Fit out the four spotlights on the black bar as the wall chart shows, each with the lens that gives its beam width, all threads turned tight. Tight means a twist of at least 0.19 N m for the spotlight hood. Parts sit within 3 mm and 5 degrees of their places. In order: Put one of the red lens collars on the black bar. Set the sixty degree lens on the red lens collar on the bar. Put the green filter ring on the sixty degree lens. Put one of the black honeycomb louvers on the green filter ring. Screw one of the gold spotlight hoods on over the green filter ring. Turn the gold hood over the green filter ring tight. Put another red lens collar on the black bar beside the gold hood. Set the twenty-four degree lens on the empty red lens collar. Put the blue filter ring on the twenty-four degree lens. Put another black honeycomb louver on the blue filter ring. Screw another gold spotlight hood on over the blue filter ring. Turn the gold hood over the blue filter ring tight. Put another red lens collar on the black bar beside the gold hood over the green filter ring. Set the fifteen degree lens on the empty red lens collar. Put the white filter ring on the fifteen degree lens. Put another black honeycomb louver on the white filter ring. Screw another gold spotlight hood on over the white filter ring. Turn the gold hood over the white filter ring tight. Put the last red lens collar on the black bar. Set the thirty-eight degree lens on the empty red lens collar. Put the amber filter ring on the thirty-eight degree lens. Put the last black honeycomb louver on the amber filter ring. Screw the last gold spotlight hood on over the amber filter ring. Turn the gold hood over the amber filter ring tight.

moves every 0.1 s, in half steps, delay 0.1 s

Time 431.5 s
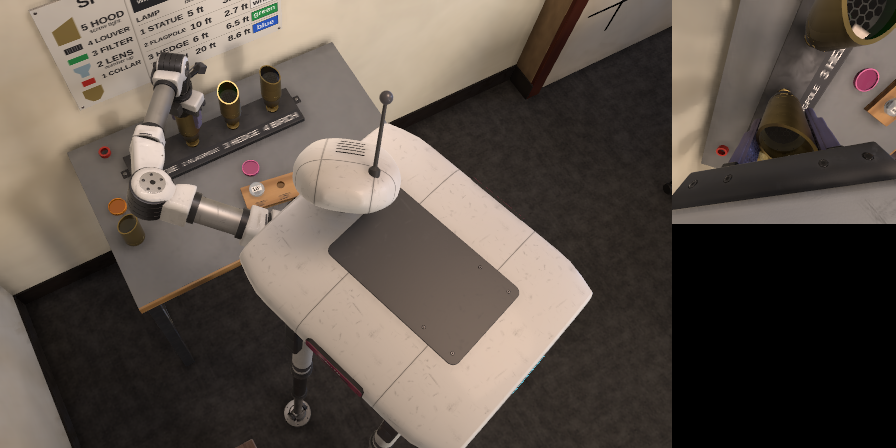C566 R420899503500600500591500459057e419830413

R500500500499610498500
R500500500499610498500
R500500500499610498500
R500500500499610498500
R500500500499610498500
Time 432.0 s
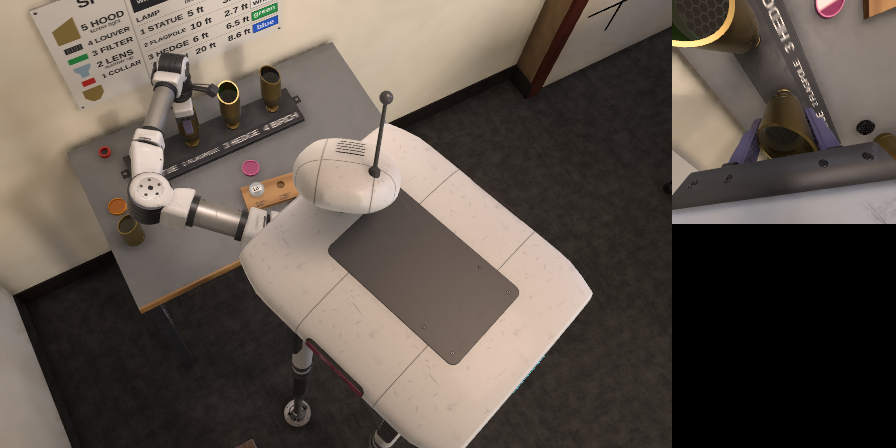C566 R420900503500600500524500403057e418834413

R500500500499610498500
R500500500499612498500
R501500502499612498500
R501500502499610498500
R501500502499610498500
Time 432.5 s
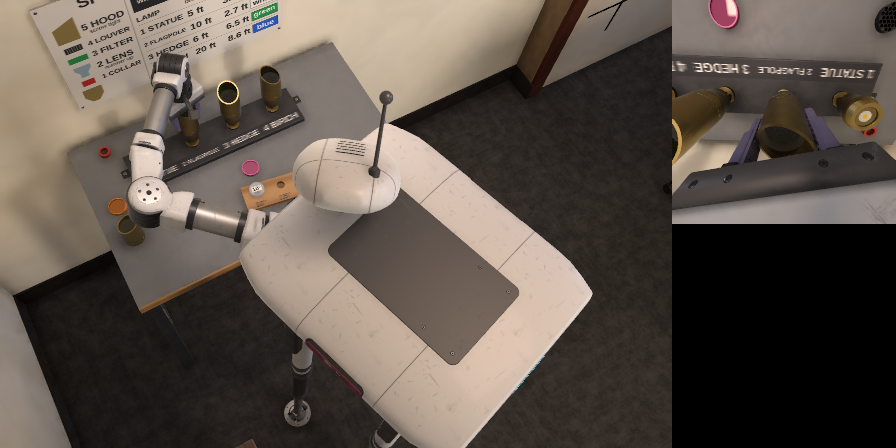C566 R420900503500600500428500430057e417838413

R501500502499610498500
R501500502499610498500
R501500502499610498500e498520505
R501500502499612498500
R501500502499612498500
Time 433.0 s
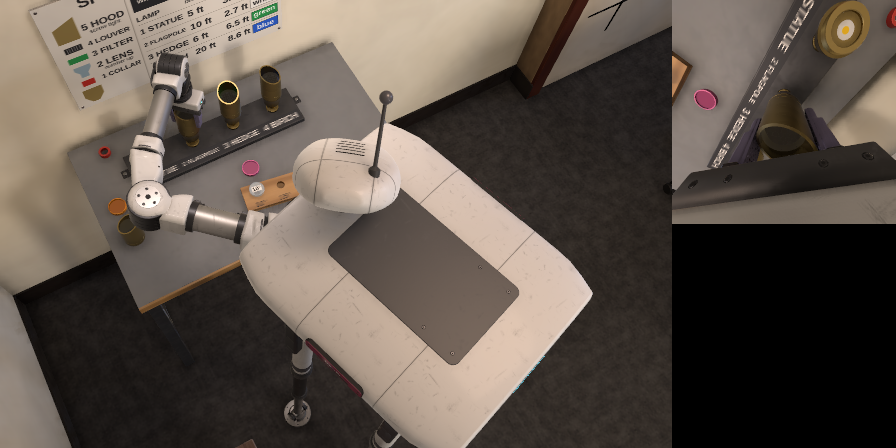C566 R420900503500600501406499535057e417842412

R501500502499610498500
R501500502499610498500
R501500502499610498500
R501500502499610498500
R503500501499612498500
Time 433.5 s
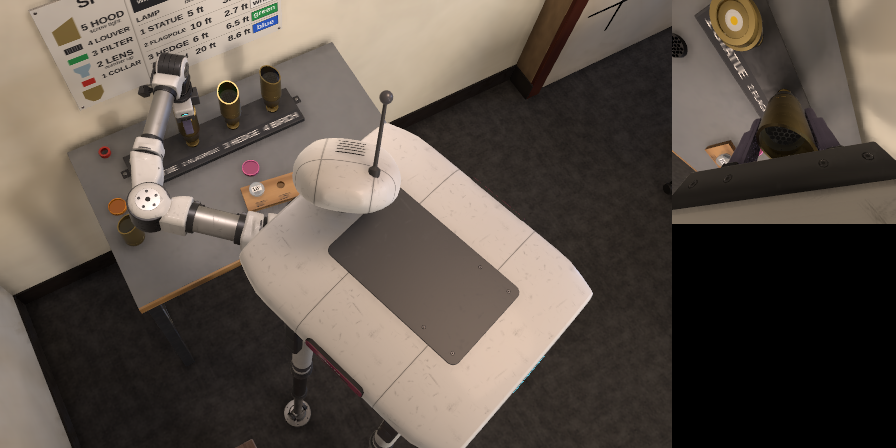C566 R420900503500600500482500598057e416845413

R503500501500612500500
R503500501500610500500
R503500501499610498500
R501500502500612500500
R500500500500612500500
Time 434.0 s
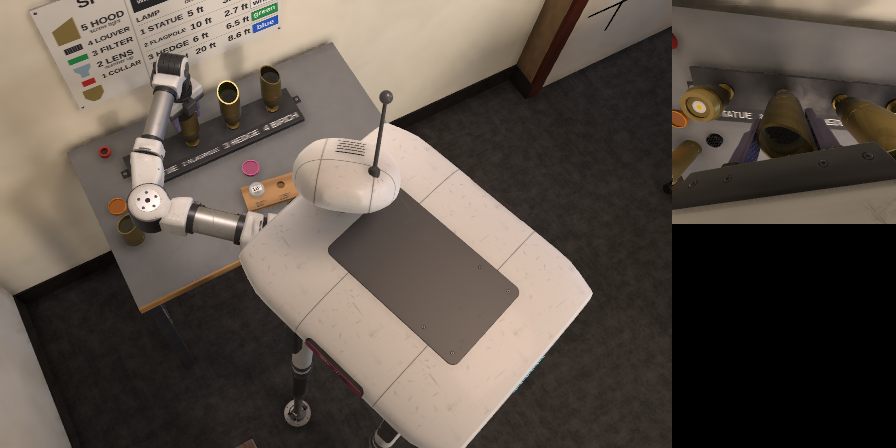C566 R420900503500600500575500566057e416846413

R500500500500602500500
R500498500500564500500
R500498500500524500500
hold
hold
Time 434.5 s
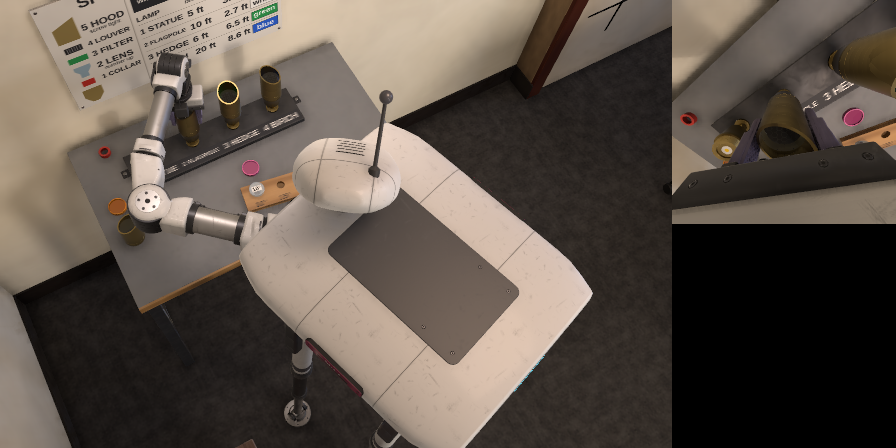C566 R420900503500600500599500512057e416847413

hold
hold
hold
hold
hold
R500496500500500500511
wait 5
R500502500499478498500
R500502500499438498500e500504500
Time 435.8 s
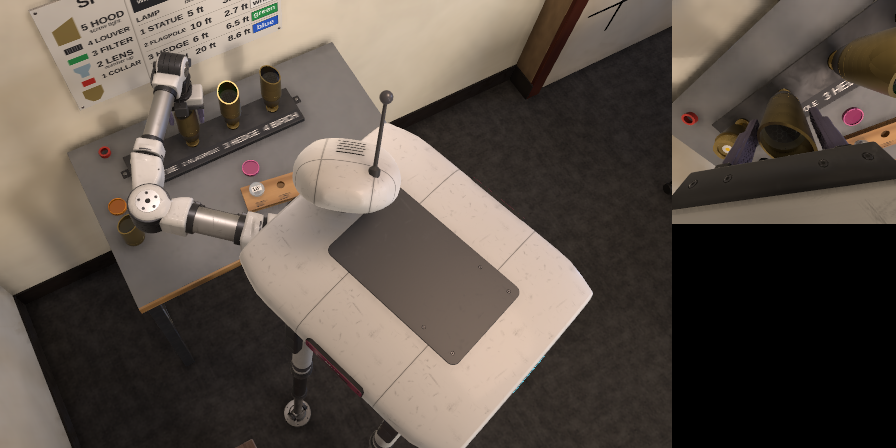C566 R420899503500600500599500512068e416847413

R500502500500410500500
R502500499498402501500
R502500499498402501500
R500500500500400500500
R498500501500400500500
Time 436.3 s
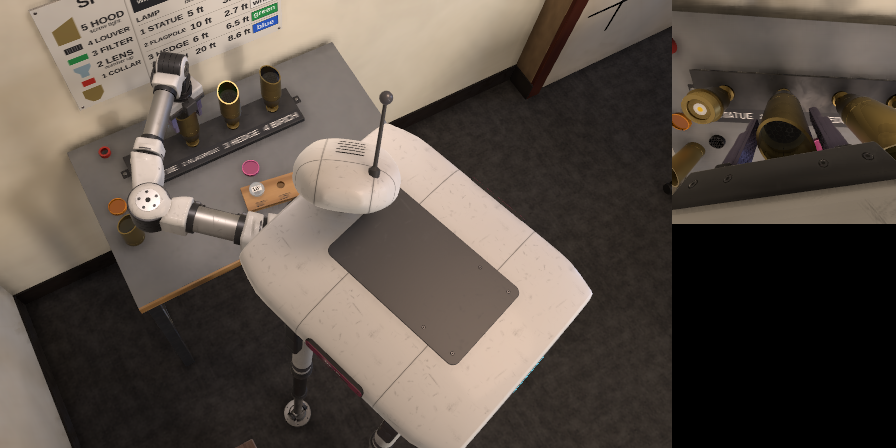C566 R420900503500600500564500577068e416846413

R500500500500400500500e500498500
R501500502500402500500
R500500500500402500500
R500500500500422500479
R500500500500462500500
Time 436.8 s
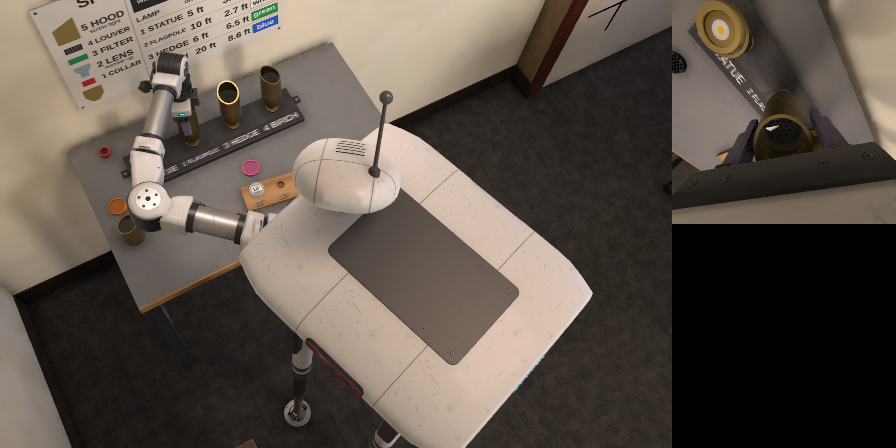C566 R420900503500600500477500597068e417845413

hold
hold
R500500500500500500500
hold
hold
hold
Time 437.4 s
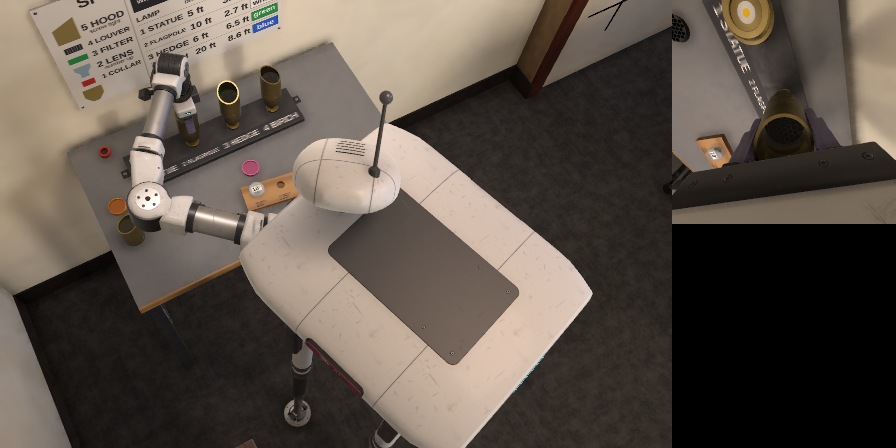C566 R420900503500600500460500592057e417844413

hold
hold
R501502502
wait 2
R501502502500534500500
R501502502500570500500
R501502502500582500500
R501502502500580500500
R501502502500566500500
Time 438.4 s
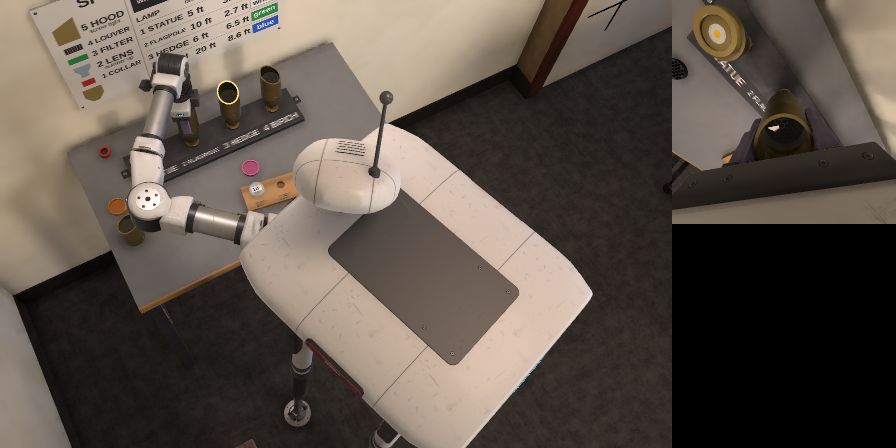C566 R420900503500600500499500600057e416845413

R501502502500550500500
R501502502500540500500
R501502502500538500500
R501502502500540500500
R501502502500540500500
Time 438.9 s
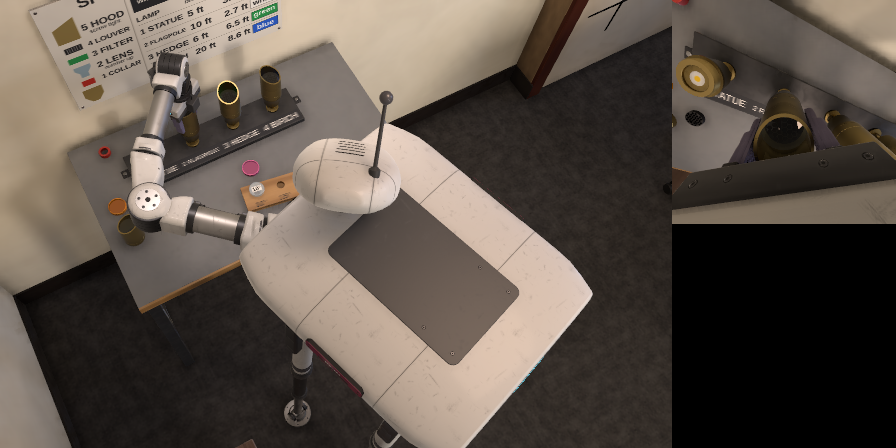C566 R420900503500600500544500590057e416846413

R501502502500540500500
R501502502500538500500
R500500500500494500500
hold
hold
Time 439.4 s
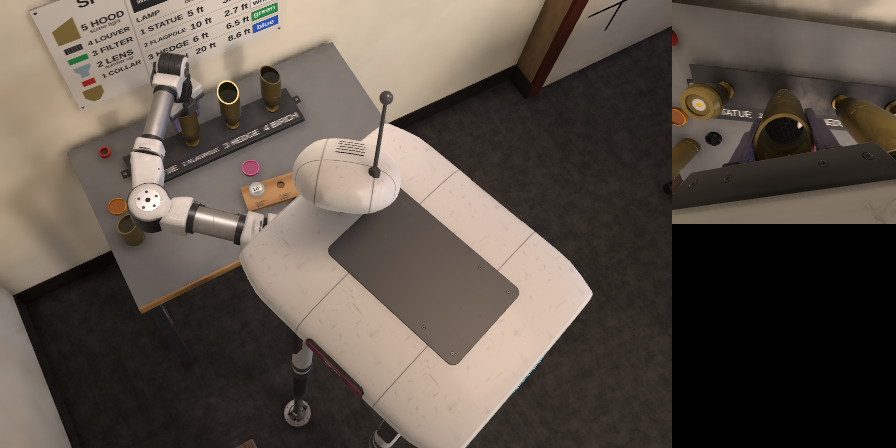C566 R420900503500600500563500577057e416846413

hold
hold
R500500500500498500514
hold
hold
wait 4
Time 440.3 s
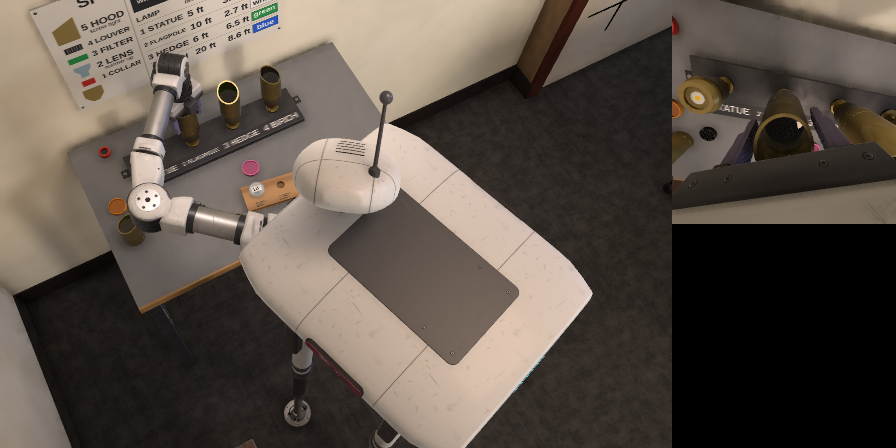C566 R420900503500600500560500580071e416846413

hold
R500488500
R500472500
R500446500
R500424500500500500477
R498400501
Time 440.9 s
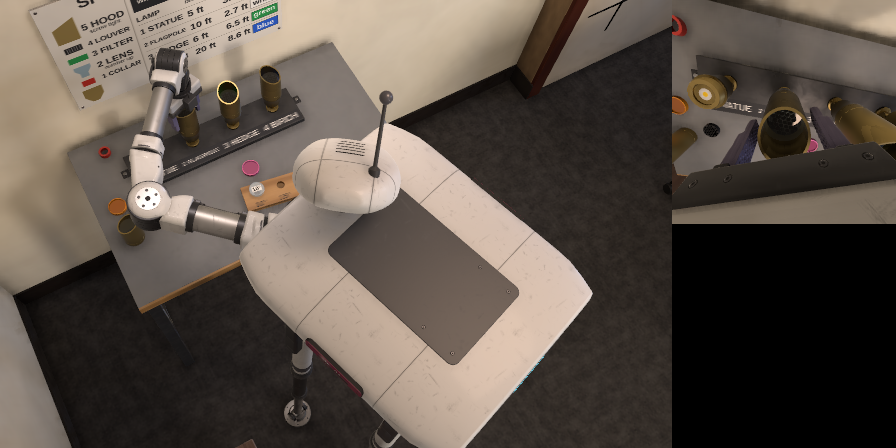C566 R420894503500600500560500580071e417843413

R493394499
R464420496
R432464491501498502500
R413520488
R410562485502500504500
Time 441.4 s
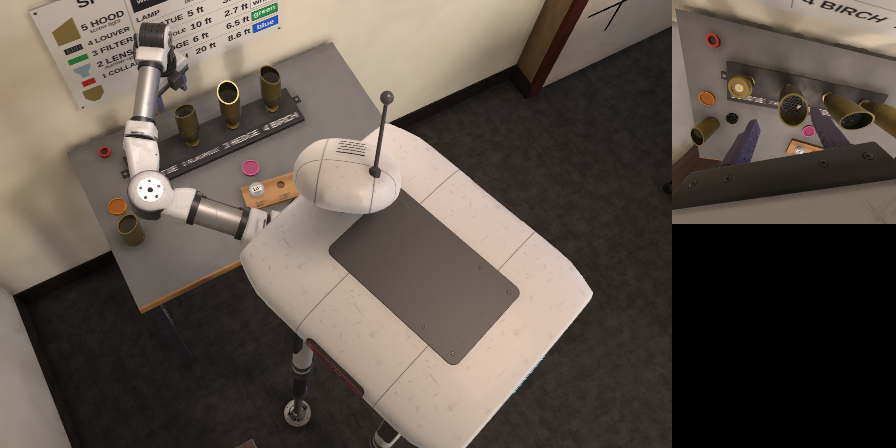C566 R413872502500600501559500581071e419832414

R409580488502500504500
R409582488502498504500
R410582487503498503500
R410582487503500503500
R410582487502500504500
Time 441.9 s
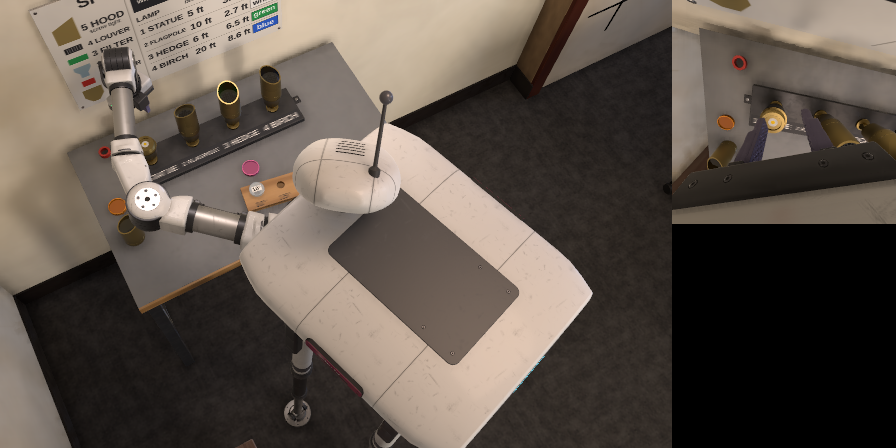C566 R388892498498600502559500581048e417843412

R411582489502500506500
R416576489
R425570490502498504500
R440562492
R457552496502500504500
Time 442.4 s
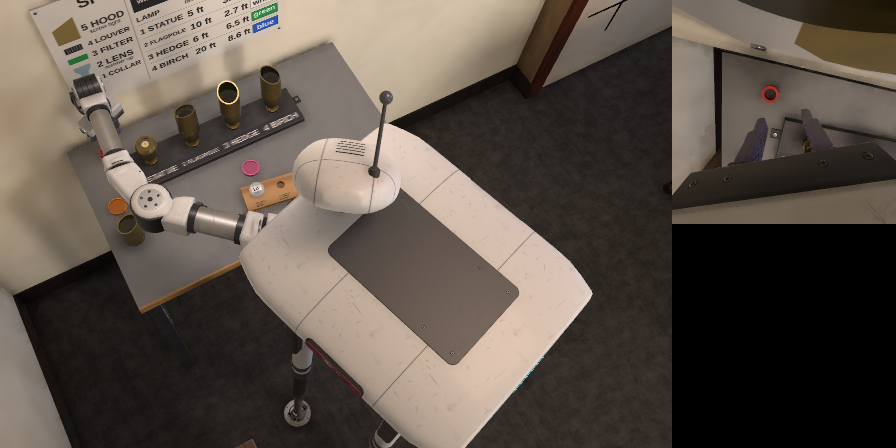C566 R367911495496600503558500581048e417853417

R475536497
R489522500
R498512501
R498504501
hold
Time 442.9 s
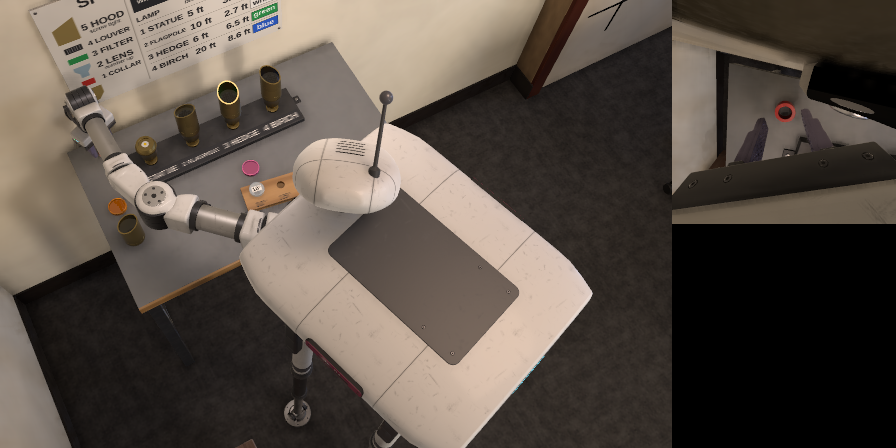C566 R359921493494600503558500581048e418858420

hold
hold
R501508502502500499500
R501518502
R500526500
R500528500
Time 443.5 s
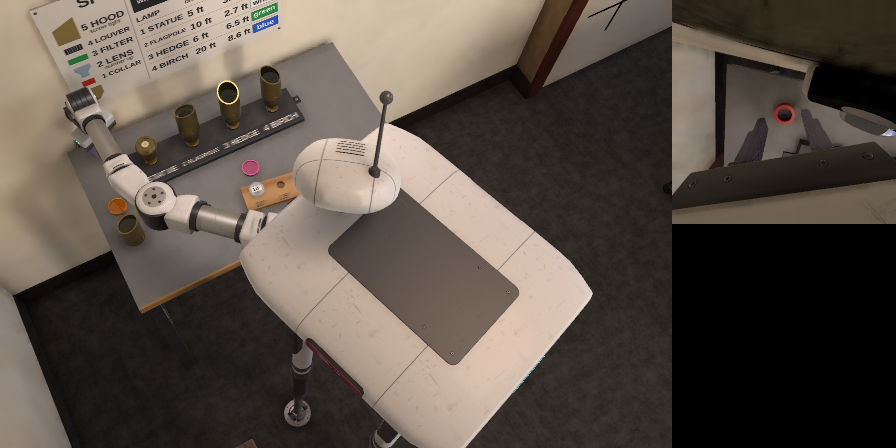C566 R359923494494600504558500581048e418859420

R501522502
R501512502500502500476
R500506500
hold
hold
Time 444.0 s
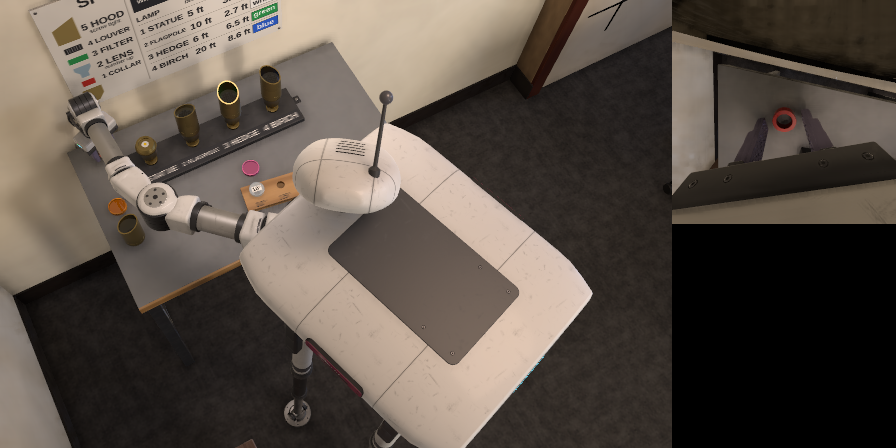C566 R359928494495600504559500581043e418861421

hold
hold
hold
R500488500
R500470500
R500442500
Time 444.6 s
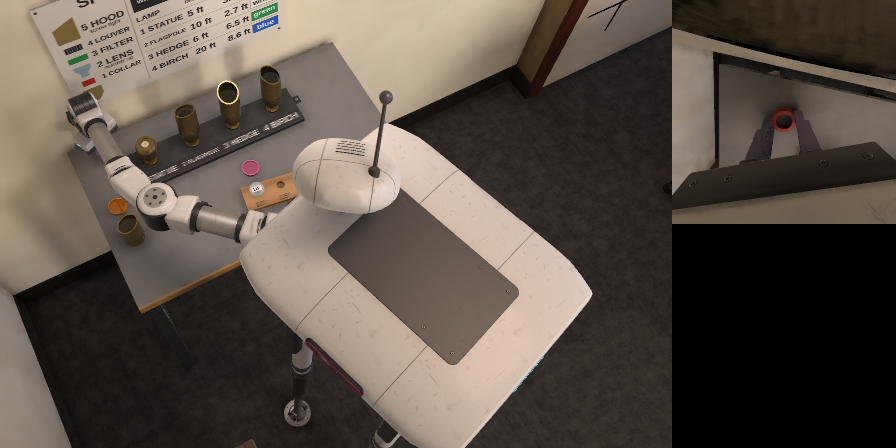C566 R359926494494600504559500581030e418861421

R504420498
R516400496500504500500
R536394494500512500500
R569412489499522498500
R595438483499530498500
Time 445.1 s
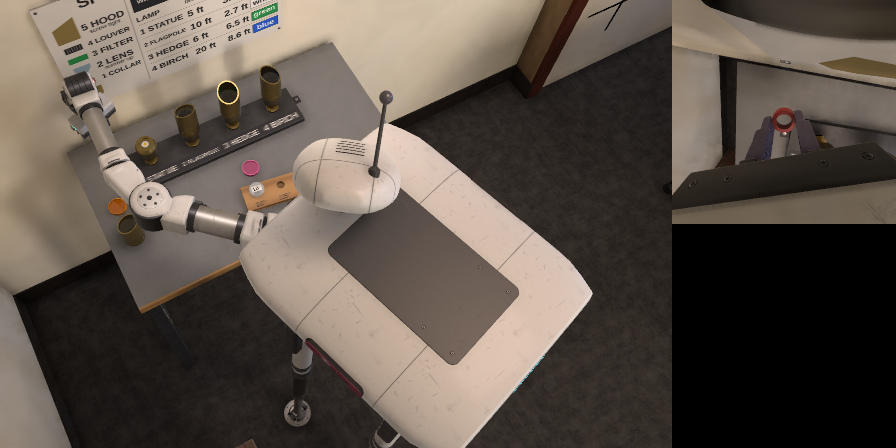C566 R365903493494600505564500577030e417850415

R606462480499532498500
R604480479499532498500
R586500484499528498500
R565516489499520498500
R536522494499512498500
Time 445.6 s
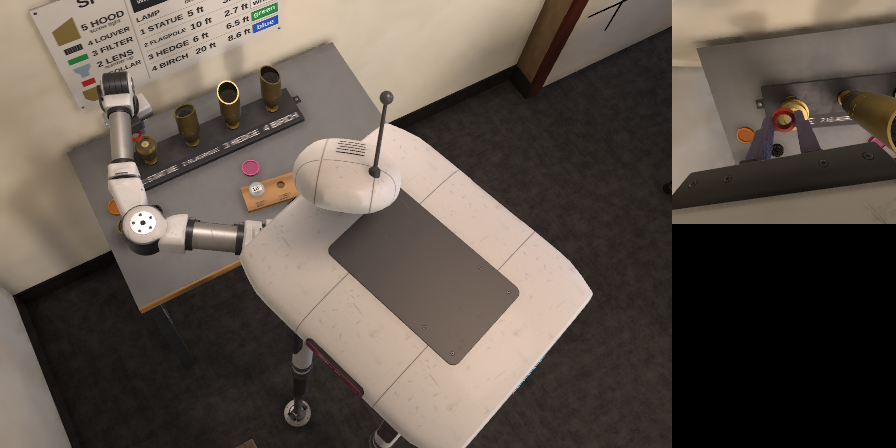C566 R390896488495600506582501557030e415844399

R512522497
R502514499
hold
hold
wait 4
R500510500
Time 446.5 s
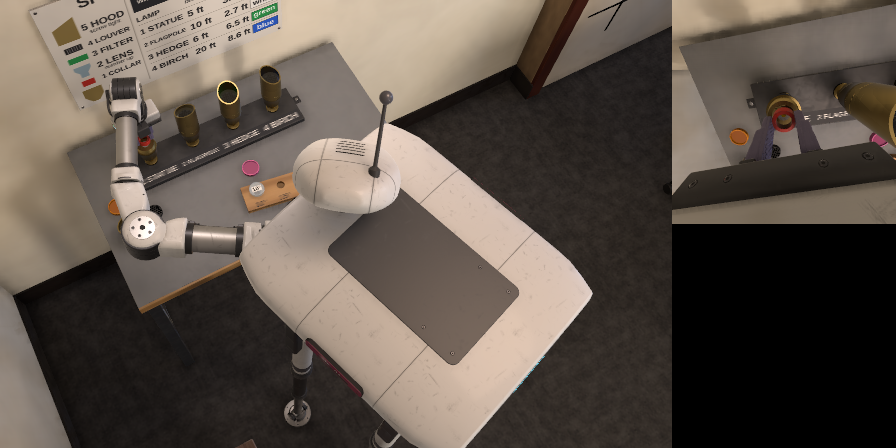C566 R393900488496600506584500554030e415846397

R498518501
R498518501
R500512500
hold
R499508498
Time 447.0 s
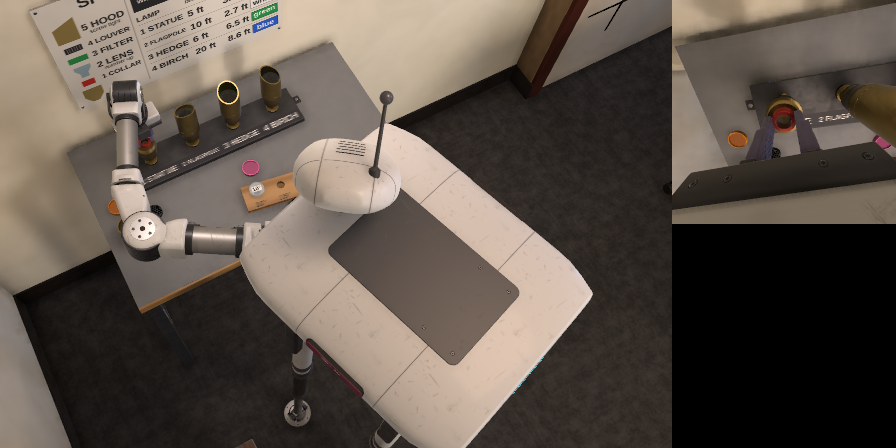C566 R393902488496600506584500555029e415848397

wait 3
R500504500
R500500500
hold
hold
R499502498
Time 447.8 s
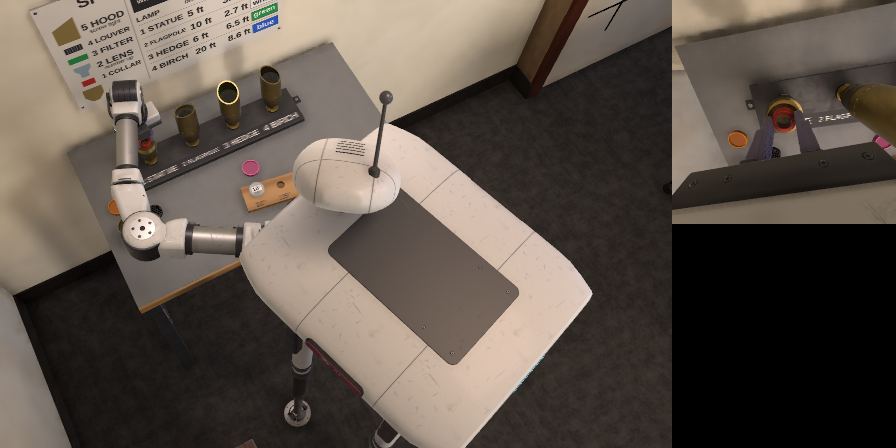C566 R393902488496600506584500554029e415847397

R499504498
R500506500
R500508500
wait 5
R500504500
R500500500
hold
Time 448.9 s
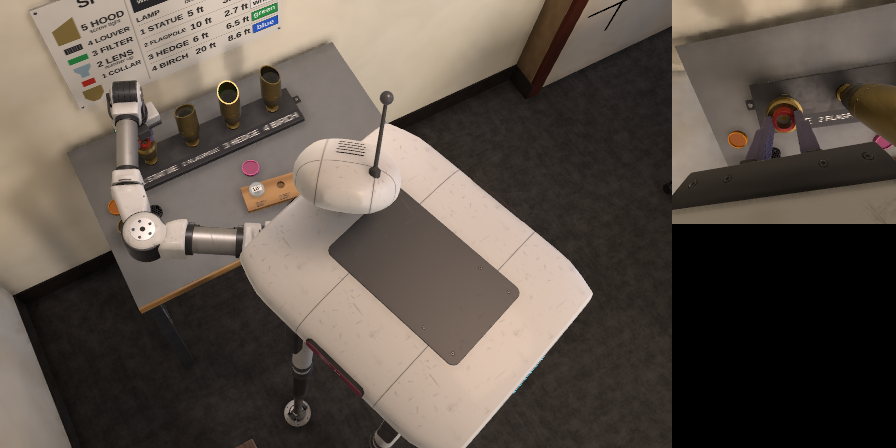C566 R393902488496600506584500554029e415848396

hold
R502502499
R502504499
R499506498
R500508500
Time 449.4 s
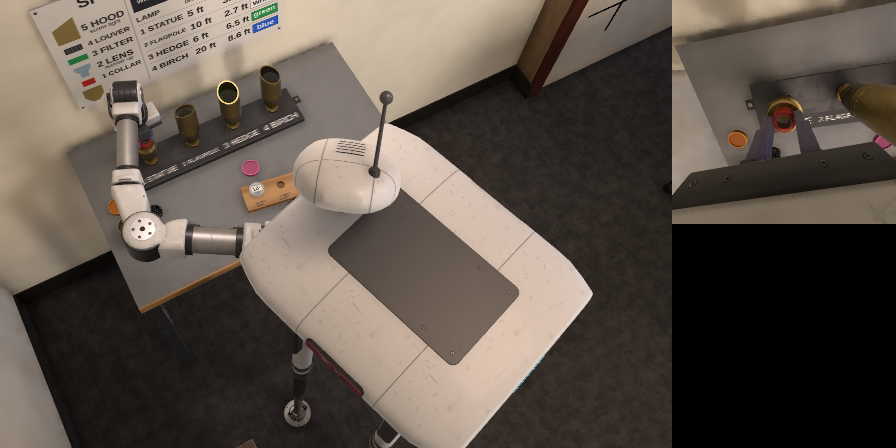C566 R393902488496600506584500554029e415847396

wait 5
R499504498
R499500498
hold
hold
R502502499
R500504500
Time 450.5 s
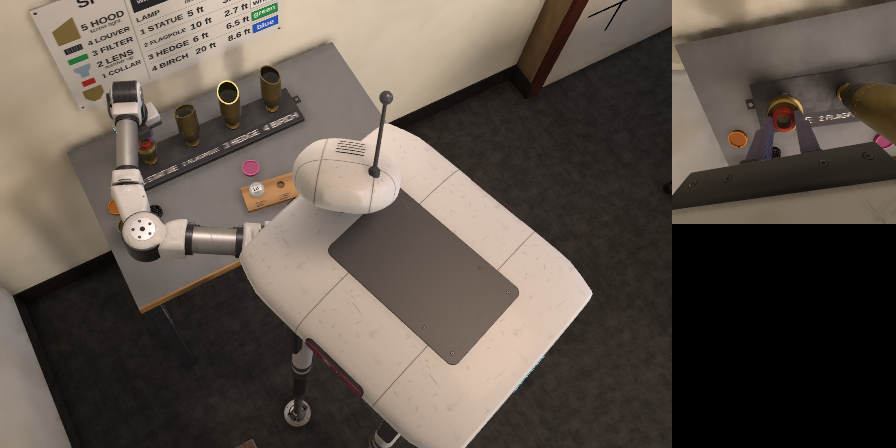C566 R393902487496600506584500554029e415847396

R500506500
R500506500
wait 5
R500504500
R500500500
hold
R502500499
R502502499
R500504500
